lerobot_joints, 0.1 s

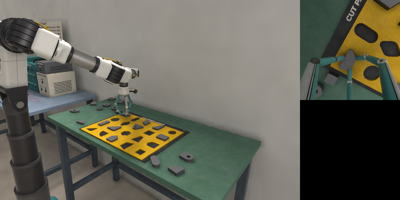R joints 61 20 -71 55 -117 81 32, 628 -87 21, 0 0 -100, -100 -1 0, 37, tips 0 -26 199, 21 12 199, -22 11 199. Torso joints 515. Base. Camera -311 -1096 572, 73 61 -31, 64 -77 0
{"j1.pos": 61.3, "j2.pos": 19.9, "j3.pos": -71.4, "j4.pos": 54.8, "j5.pos": -116.8, "j6.pos": 80.6, "j7.pos": 32.3, "grip.pos": 21, "thumb_x.pos": 0.0, "thumb_y.pos": -26.3, "thumb_z.pos": 199.1, "index_x.pos": 21.1, "index_y.pos": 11.8, "index_z.pos": 198.8, "middle_x.pos": -21.5, "middle_y.pos": 11.5, "middle_z.pos": 198.9, "t1.pos": 515.3, "forward.pos": 0.0, "left.pos": 0.0, "turn_left.pos": 0.0}

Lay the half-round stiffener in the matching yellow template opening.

{"j1.pos": 61.5, "j2.pos": 20.4, "j3.pos": -71.4, "j4.pos": 56.0, "j5.pos": -116.7, "j6.pos": 81.1, "j7.pos": 32.8, "grip.pos": 23, "thumb_x.pos": 0.0, "thumb_y.pos": -26.8, "thumb_z.pos": 198.8, "index_x.pos": 23.1, "index_y.pos": 12.8, "index_z.pos": 198.8, "middle_x.pos": -23.5, "middle_y.pos": 12.5, "middle_z.pos": 198.9, "t1.pos": 515.1, "forward.pos": 0.0, "left.pos": 0.2, "turn_left.pos": 0.0}
